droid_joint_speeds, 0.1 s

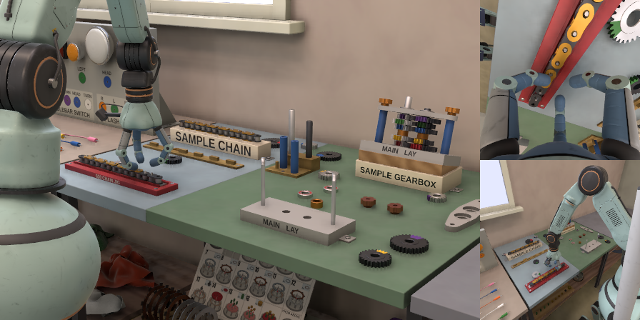R joints -22 27 121 -8 24 29, 365 159 37, 1 0 -100, 100 -1 1, 33, tips 0 -25 136, 21 12 132, -21 12 132. Torso joints 258. Base. Camera -635 -969 480, 73 62 -28, 64 -77 -1

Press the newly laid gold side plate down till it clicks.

[0.00, -0.07, 0.00, 0.02, 0.07, -0.02, 0.77, 0.000, 0.004, -0.016, 0.000, 0.000, 0.000, 0.000, 0.000, 0.000, 0.000, 0.000, 0.000, 0.00]
